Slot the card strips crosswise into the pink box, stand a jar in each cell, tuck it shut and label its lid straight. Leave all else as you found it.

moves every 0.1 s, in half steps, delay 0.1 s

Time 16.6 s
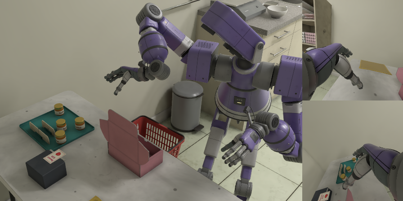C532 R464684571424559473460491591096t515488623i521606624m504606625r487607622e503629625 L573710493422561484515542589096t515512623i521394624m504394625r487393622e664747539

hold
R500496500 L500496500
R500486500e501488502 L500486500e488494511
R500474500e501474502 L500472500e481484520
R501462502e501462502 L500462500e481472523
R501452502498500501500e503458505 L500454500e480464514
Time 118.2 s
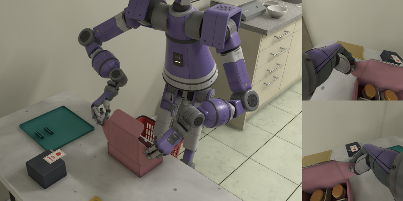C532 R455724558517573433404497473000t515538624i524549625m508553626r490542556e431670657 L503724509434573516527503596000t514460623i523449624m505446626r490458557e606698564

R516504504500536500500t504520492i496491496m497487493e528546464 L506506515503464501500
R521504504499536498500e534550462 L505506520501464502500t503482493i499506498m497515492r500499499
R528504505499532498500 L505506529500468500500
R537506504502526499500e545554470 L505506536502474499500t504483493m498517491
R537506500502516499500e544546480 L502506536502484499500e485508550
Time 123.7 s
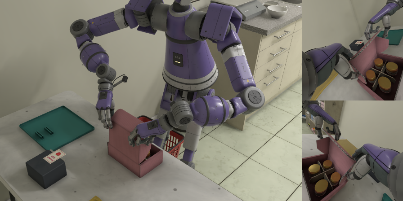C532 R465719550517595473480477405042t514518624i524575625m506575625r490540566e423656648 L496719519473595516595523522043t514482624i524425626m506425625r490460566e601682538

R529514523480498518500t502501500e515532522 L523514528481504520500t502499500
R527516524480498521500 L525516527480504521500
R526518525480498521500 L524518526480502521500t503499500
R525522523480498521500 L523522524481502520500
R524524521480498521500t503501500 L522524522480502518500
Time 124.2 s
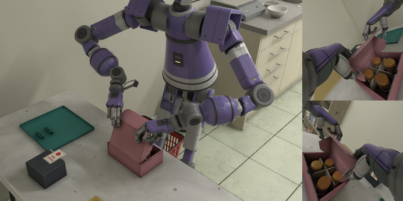C532 R471723556501591458487458410042t514518624i524576625m506575625r490540566e427665653 L501723526457590501590542514043t514482624i524424626m506425625r490460566e614683546

R521526520481498520500i500500501 L520526523480502518500
R518526520482500517500 L516526521480500518500
R516526516482500517500 L514526517482500517500
R514524513484500516500t502500500i500499500 L512524514486500515500i500501499
R512522509486500515500 L512524509487500514500t502499500
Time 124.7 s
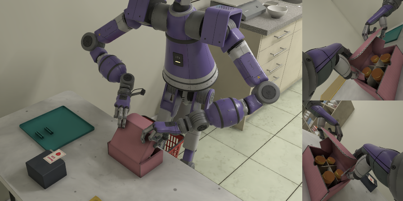C532 R475729560487581443496442419042t515519624i524576626m506575625r490540566e434675658 L505729530443581486582558504043t515482624i524424626m506425625r490460566e621681551

R509522508487500514500 L509522508487500514500
R508520507490500510500 L508518507488500511500t502499500i500502500
R507516505491500508500i500499499e509512495 L506514506491500508500
R505514504492500507500 L503512505494500506500
L502508503498500504500
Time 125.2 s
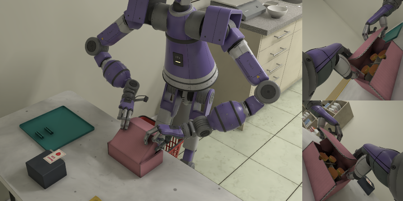C532 R477733562479573435503434425042t515518624i524576625m506575625r490540566e438680659 L507733532435573478575566498042t516482624i524424625m506425625r490460566e621678547

R501504502i500498500
hold
R500500500
Lt501500500i501501501m500499500
L501496495t501501500i501499501m500498500
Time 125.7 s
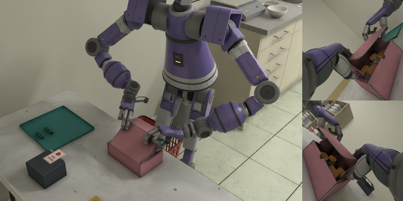C532 R477734562479572434503433426042t515518624i524575625m506575625r490540566e438681659 L508734532435572478575567498042t516482624i524425625m506425625r490460566e621678547

Rt501501501 L507492484
L511478480503496498500t501501500i500499500
Ri500498500 L513464479510490494500t500501500
L501458493514488492500t499501500i499499499e526530559
L492466507513490495500
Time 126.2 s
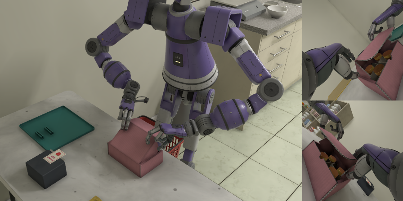C532 R477734562479572434503433426042t515518625i524576625m506575625r490540566e438681659 L510730528437574478576565502045t516483624i524423626m506423625r490460566e624676548

Rt501501499 L505476509511490496500t499500500e503584627
L512478505510490494500e491570618
L511480503509488492500e480556599
L503474510515482489500
L499470519520476486500
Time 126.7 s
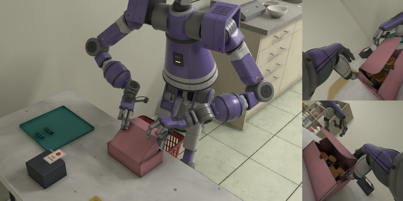C532 R477734562479572434503433426042t515518624i524576625m506575625r490540566e438681659 L511723531444581481579559518046t515484624i524423625m506423625r490460566e623693574

Rt501501500i500497500 L494466526523474484500
L489470529523474484500
L482476533524474486500
L478480538524474486500e422526549
L474484540524476486500e431518532
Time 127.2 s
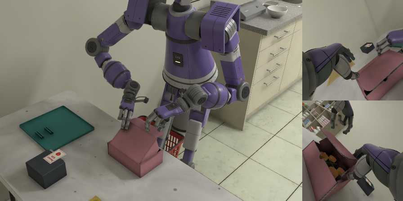C532 R477734562479572434503433426042t515518624i524575626m506575625r490540566e438681659 L509716538458590489578542547046t515484624i524423625m506423625r490460566e606705596

L471488542522476485500e436514520
Rt501502500 L469498543520478486500e443512514
L471506542519480489500e455508510
Ri500497499 L473518534512486493500e479504503
L476532527507494496500e501500497
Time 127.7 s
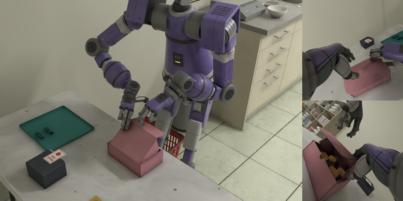C532 R477734562479572434503433426042t515518624i524575626m506575625r490540566e438681659 L501715550470595499569523568046t515484624i524423625m506423625r490460566e590708602

L485530518e513498490
L493516508500500500500e514498485
L497506502e512498481
L498504501500500500500e511500482
Le506500487
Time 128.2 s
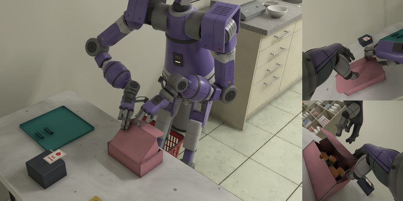C532 R477734562479572434503433426042t515518624i524575625m506575625r490540566e438681659 L499720553471596500569521570046t515484624i524423625m506423625r490460566e592708600

hold
hold
Rt502499500i499500500m500503500 L501508497e508498493
Ri500501500 L500520496e517496486
Rt502498500 L500530496497500502500e526496481
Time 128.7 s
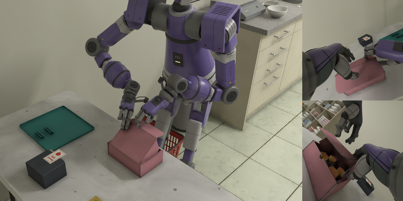C532 R477734562479572434503433426044t515518624i523576625m506577625r490540566e438681659 L499721553471596500569521570046t515484624i524423625m506423625r490460566e593708597

R500500500i500501500 L497534495496500505500e526496492
R491494505 L497530495494500506500e520496503
R480488505501498502500 L497522495494500506500
R471490494505488504500t499500500i500501500 L499516498496500505500
R467492478510480506500 Lt499499500
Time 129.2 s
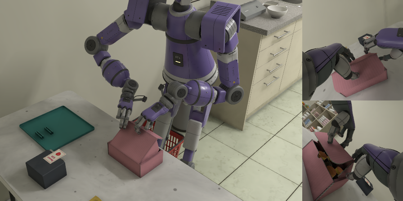C532 R475733563479573435505434425047t517516624i523577625m506578625r490540566e437679660 L498728551467594496568526569047t516484624i524423625m506423625r490460566e598707596

R467494466516474507500
R471496461516470507500 L499502498
R475498459518468508500 L499502498498500501500
R477502456518468508500 L499502498
R482504453517468509500 L499504498498500504500t498498500
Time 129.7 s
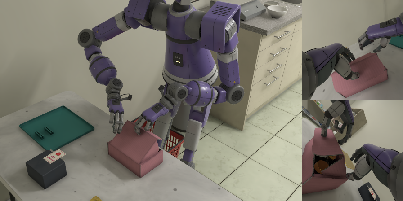C532 R468732553490580441529446421047t515515624i523578625m506578625r490540566e430670656 L498728551466594495567528568047t516484624i524423625m506423625r490460566e599707596

R487508452517468509500
R491510452518470508500 L499504498497500502500
R494514448518470508500 L499502498497500502500
R498518448518470508500 L499502498498500504500
R501520449518470508500 L499504498498500504500
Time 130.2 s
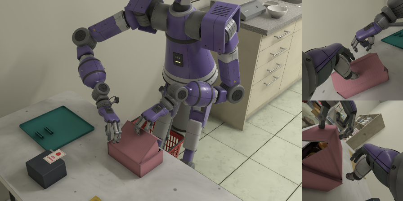C532 R465735541498588452554461426047t515515624i523578625m506578625r490540566e426664641 L498729551464593493567530568047t515484625i524423625m506423625r490460566e600707597

R503522452516472507500
R505526460516474507500 L499502498498500501500
R507536473512480505500 L499502498498500501500t498498499
R509540483507488505500 Lt498497499
R512538500504494502500 L500502500498500501500
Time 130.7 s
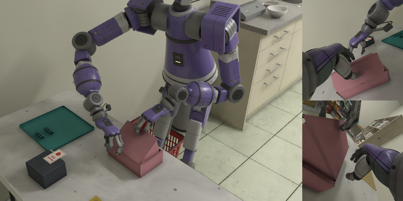C532 R467743532502593464572473436047t515515624i523578625m506578625r490540566e429661622 L497729551463593492566532568047t515484624i524423625m506423625r490460566e600706598

R511524507 L499502498
R507512508 L496506498498500504500
R504504502 L494510494496500505500t499498500
L492512493
L490512490502500499500
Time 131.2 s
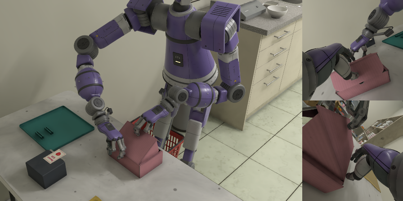C532 R469747532502594465573475437047t515515624i523578625m506578625r490540566e432665620 L497730550461592490565535567046t514483624i524423625m506423625r490460566e600706599

L491510492504500495500
L493508492506500494500t500498500
L493508492506502494500t501498501
L493510492508500493500
L493508492508500493500
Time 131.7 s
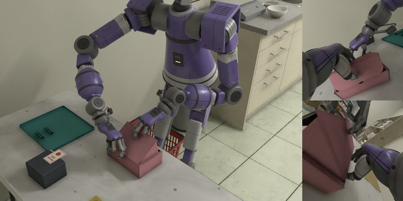C532 R469747532502594465573475437047t515515624i523578625m506578625r490540566e432665620 L495732548465594494567529568048t514486625i524423625m506423625r490460566e598707596

Ri501500500 L492508493506500494500
Ri501500501 L494506494504500495500t501494499
L495504496502500496500
L496502498t501493499
Li500501500m500502499
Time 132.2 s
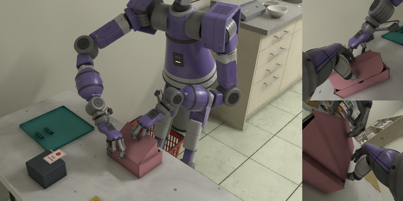C532 R469747532502594465573475437047t515515624i523578626m506578625r490540566e432665620 L494734548470595499568523569049t515487624i524423625m506422625r490460566e594708592

Lt500491499i500503500m500504499r500500498
Lr500500497
Ri501501499
Lr500500497
hold
Rt500503500i501497500m500497500 L497502499t500494500m500502500
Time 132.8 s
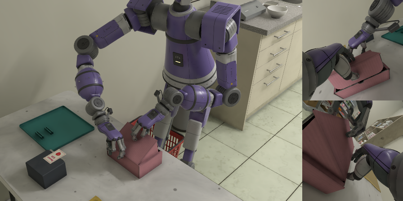C532 R469747532502594465573475437047t515515624i524578625m506578625r490540566e432665620 L494734547470595498568523569047t515486624i523426625m506423625r490459562e594708592

Rt500509500i500491500m500492500 L495504496t500498500m500501500r500500501
Rt500512500i500489500m500488500 L493504495499500503500t500501500i500499500m500499500
Rt500503500i500499500m500499500 L495508496498500504500t500501500i500498500m500498500
Rt500509498i500496499m500496499r500500498 L497510499496500505500
Rt501517495i500491498m500493497r500500497 L501510502494500506500
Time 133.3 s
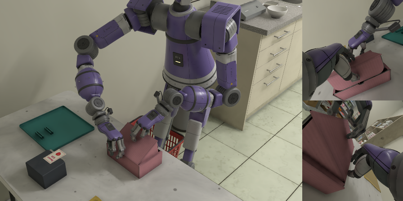C532 R469747532502594465573475437032t515524624i523571625m506570625r490540566e432665620 L494735547468595497568525569053t515491624i524424625m506422625r490459563e594708592

Rt502521494i499488498m499489497r500500497 L502510503494500506500t500496500
Rr500500497 L504510502494500506500t500495500
Rt501508498i500493499m500495499r500500497 L502510503494500506500t500495500
Rt498484505i502505502m501505503r500500503 L502512503494500506500t500494500i500501500m500502500r500500503
Ri502507502 L504512502496500505500t500491500i500503500m500504500r500500501
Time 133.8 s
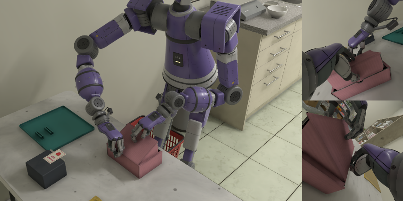C532 R469747532502594465573475437000t517545619i522560624m506559622r490540561e432665620 L494737548464593493567531568053t515490624i524424625m506421625r490459563e597707595

Ri502508502r500500504 L504510502496500505500r500500499
R500500500 L505510504496500505500r500500497
R496490498i501505501 L510506510496500505500
R489478497i501504501e492490507 L519500517498500504500r500499498
R472460495498506497500e485482518 L519500517503500498500m500505499r500499498
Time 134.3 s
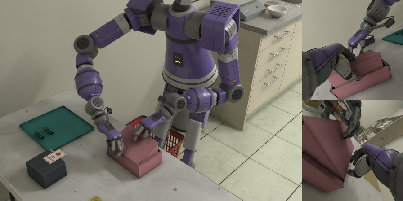C532 R468746532502594465573475437024t515528624i524568626m507566625r490540566e431665621 L496738549460591489565537566048t515486625i524425625m506420626r490459562e600707599

R457450497494512494500i500498499 L515506514508500491500t500499500i500501500m500504499r500499498
R449456499490520490500i499497499 L510510510511500487500t500501500i500499500m500503499
R450474505488528486500i499497499 L508514509512500489500t500502500m500502500
R455488510487530485500 L507520508510500490500i500495500m499501500r500501506
R457490509485530486500i500499500 L506524506509500492500
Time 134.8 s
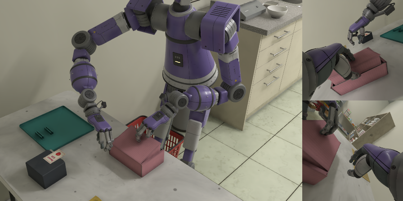C532 R457736532503591458560465428023t515527624i524566625m507566625r490540566e428663630 L499739552466594495567528568048t515485624i524425625m507418626r490458560e601706599

R458494510485532486500 L505524504t500501500m499503500r500501505
R460496511486532483500 L504518502m500505499
R462498510486532483500 L503502501
R462498510485530486500 L500484500499502498500m500506499
R461498508485532486500 L499466494497508499500
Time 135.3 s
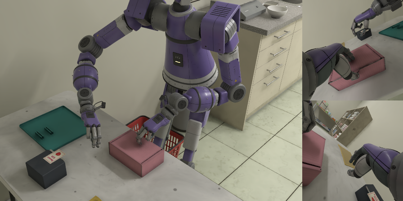C532 R447735534503584446532448421023t515527624i524566625m507566625r490540566e433675644 L500742553468595498568524569050t515485624i524421625m506421625r490460566e601706599

R461498508485532486500 L498458488496516498500m500499500
R463498507485532486500 L497470479494526497500
R464500509485532486500 L494484473494534497500m500498501
R462500510485532486500 L496494472494536497500
R461498508485532486500 L495492471492536498500
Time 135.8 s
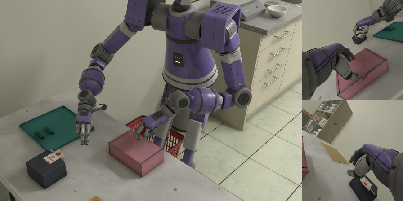C532 R437734536497577436502436423023t515527624i524566625m507566625r490540566e445688654 L499735548470596499581526552050t515486624i524421625m506421625r490460566e604705584

R461498508485530486500 L497492470491536496500
R464500509487530485500 L497492470491536496500
R466500508487530485500 L496494472492536498500
R467500507488530486500 L496494472492536498500
R467502507487528489500 L496494472492536498500
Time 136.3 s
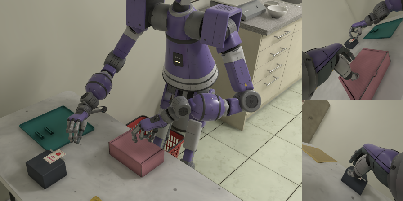C532 R427733538490570429475429434023t515527624i524566625m507566625r490540566e460699656 L498734542473596500593526524050t515486624i524421625m506421626r490460566e607696560

R469504506489526488500 L497492470492536498500
R473508501490520490500 L496494472494536497500
R477514499493516492500 L495494471493536495500
R487514498 L496494472493534495500
R495510499497504499500 L496492472492534498500
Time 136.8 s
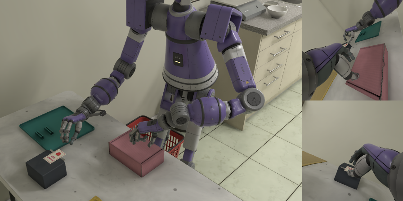C532 R419736539481564426455427448023t515527624i524566625m507566625r490540566e473705651 L497732533477597501597523488050t515486624i524421625m506421626r490460566e604685543

L496492472492536498500
R499502498500500500500 L496492472491536496500
L495494475491534496500
R500500500 L495494480494530497500
L496496484496522498500
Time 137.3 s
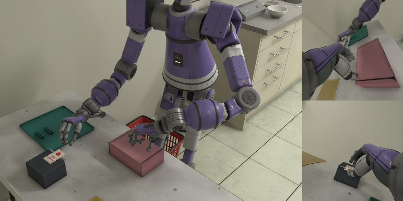C532 R419736539481564426455427449023t515527624i524566625m507566625r490540566e474706649 L496730526480598500589518457050t515486624i524421625m506421626r490460566e597680535

L499496489497514499500
hold
hold
hold
R499504498497500502500 L500500500500502500500t500494500i500505500m500506500
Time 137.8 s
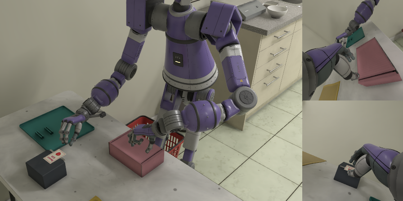C532 R419736539481564426455427449023t515527624i524566625m507566625r490540566e474706649 L496729524480598500585517450050t515486624i524421625m506421626r490460566e593679534

R495508496494500506500 L503502501t500489500i500511500m500512500
R493514492490500510500 Lt500488500i500512500m500513500
R491516492486500512500 L503500501t500489500i500512500m500513500
R493522492485500513500 L504500502500502500500t500490500i500511500m500506500
R490520490485500513500 L505500504t500497500i500505500m500506499
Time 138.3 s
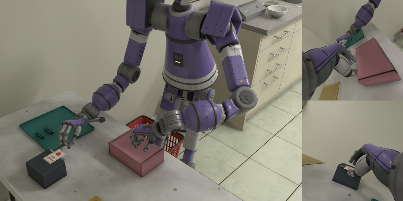C532 R417739537476556420461420455023t515527624i524566625m507566625r490540566e478707642 L496730525480598500584517449021t515472625i524435625m506436626r490460566e593679534

R486516483488502511500 L505500504500502500500t500496500i500504500
R480510477491502508500 Lt500498499m500502499
R480506477 L501500502500502500500t501491498i499504499m500504499r500500499
R482502480498500501500 L501500502t500499500i500501500m500500501r500500501
Lt501493498i499504499m500503499r500500499
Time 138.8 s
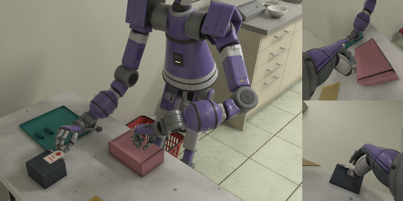C532 R413742532472547416467413463023t515527624i524566625m507566625r490540566e476705629 L497730525480598501583517447007t516464623i523442625m506442625r490460565e594679534

R495500496 Lt499502501i500499501m500499501r500500501
Lm500499500
hold
Rt500502500i500498500m500497500
Rt500504500i500496500m500495500
Ri500495500
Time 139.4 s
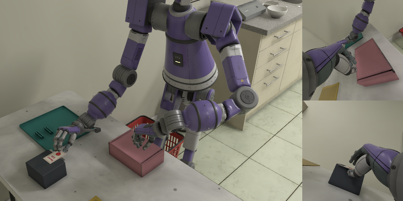C532 R412742531472547416467413463022t515528624i524565625m507565625r490540566e474704626 L497729526480598501583517447009t515465624i523441626m506441625r490460566e594679534

Rt500503500i500495500m500495500
Rt500503500i500495500m500495500
Rt500503500i500495500m500495500
Rt500503500i500495500m500495500
Rt500503500i500495500m500495500
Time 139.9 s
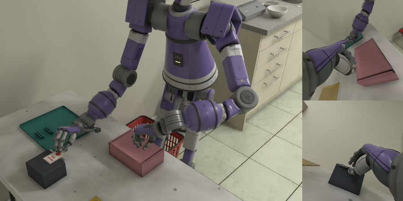C532 R412742531472547416467413463009t515533624i524558625m507557625r490540566e474704626 L497729526480598501583517447009t515465624i523441626m506441625r490460566e594679534

Rt500504500i500495500m500495500
Ri500495500
Rt500504500
Rt500501500i499499499
Rt500505499i499498499m499496498r500500499e485498513
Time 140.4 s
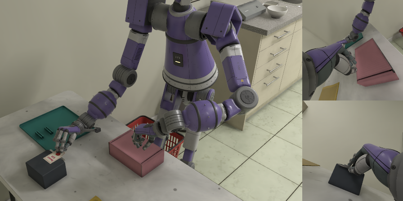C532 R412742531472547416467413463000t515537624i524551626m507552626r490540566e474704626 L497729526480598501583517447009t515465624i523441626m506441625r490460566e594679534

Rt501508497i499497498m499495497r500500497e473496522
Re471494521
Ri499496499m500494498r500500497e475494517
Rr500500497e474492515
Rt500507498e474492515
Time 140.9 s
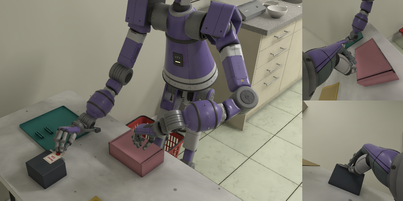C532 R412742531472547416467413463000t515538624i524550625m506551625r490540563e469703630 L497729525480598501583517447009t515465624i523441626m506441625r490460566e594679534

Ri499497499r500500497e473490513 L500500500
Rr500501497e474490510
Re474488508
Re473486506
Rr500501498e472486504
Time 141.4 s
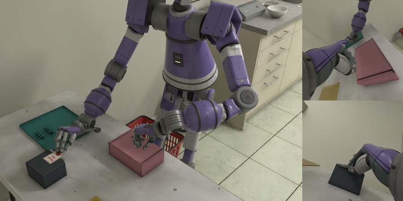C532 R412742531472547416467413463000t515538624i523549625m507551626r490541558e462700633 L497730526480598501583517447009t515465624i523441626m506441625r490460566e594679534

Re471484502
Re472484500
Re471482498
Re473482497
R499496498e476482498
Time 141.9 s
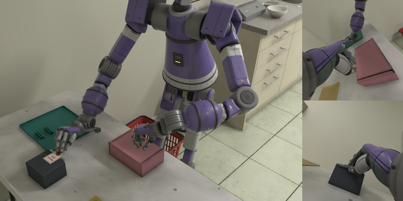C532 R412742531472547416467413463000t515538624i523550625m507551626r490542556e455696633 L497730526480598501583517447009t515465624i523441626m506441625r490460566e594679534

R496484498
R494468494
R492448491
R503438494
R532438503
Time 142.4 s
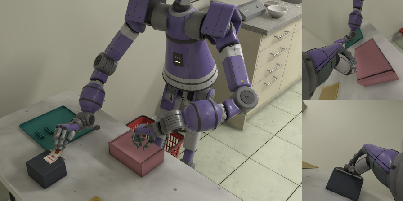C532 R411736530472547416467413463000t515538624i523550625m507549626r490542556e450693636 L497730525480598501583517447009t515465624i523441626m506441625r490460566e594679534

R565458513500502500500
R593478518e534526556
R609498521500502500500e546530545
R611504522498504501500e553530537
R614504523498504501500t500508497i500498499m499496497r500501499
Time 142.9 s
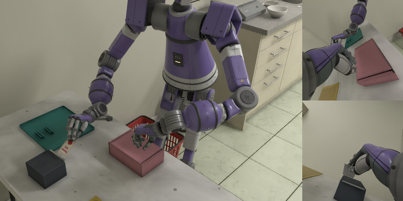C532 R428727533471548417466414462000t515538624i523550625m507549626r490542556e455697651 L497730526480598501583517447009t515465624i523441626m506441625r490460566e594679534

R613506521
R609506521500502500500
R613506521500504500500
R614506523
R611506522500504500500
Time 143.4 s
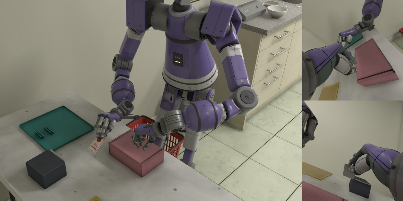C532 R457728539468547418465414464000t515539624i524551625m506550625r490543555e472704658 L497730525480598501583517447009t515465624i523441626m506441625r490460566e594679534

R609506521
R611504522498502501500e560510508
R601504521498502501500e553508504
R583506517500502500500e547506501
R557504511
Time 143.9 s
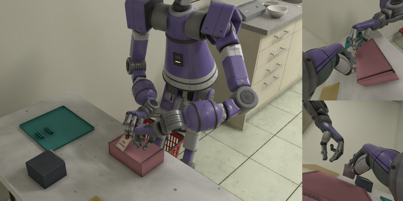C532 R486729545465547419464413465000t515539624i524551625m506550625r490543555e488707661 L497730526480598501583517447009t515465624i523441626m506441625r490460566e594679534

R532502505
R513502502
hold
R500500500
hold
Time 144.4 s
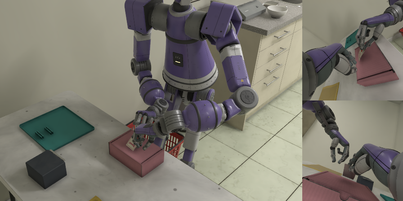C532 R494730547465547419464413465000t515539624i524551625m506550625r490543555e493708662 L497729525480598501583517447009t515465624i523441626m506441625r490460566e594679534

hold
R498504501498498501500 L498502504501498497500
R497508502496496505500 L492502509500494496500e495496496
R493512504494492506500 L482504517501490493500e490496494
R493514504494490506500 L476508523501486490500
R496518505498494504500 L469510531502482487500
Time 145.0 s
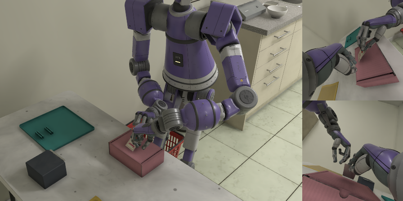C532 R493731547466544417467412466000t515539624i524551625m506550625r490543555e490708661 L496730527483599500586515451009t515465624i523441626m506441625r490460566e593679533

R500522504498496504500 L463512537502478483500
R505522504 L463516540502476483500
R505520504 L466520538501476486500
R505518504 L477532532500482488500
R505514504 L491540521501490493500
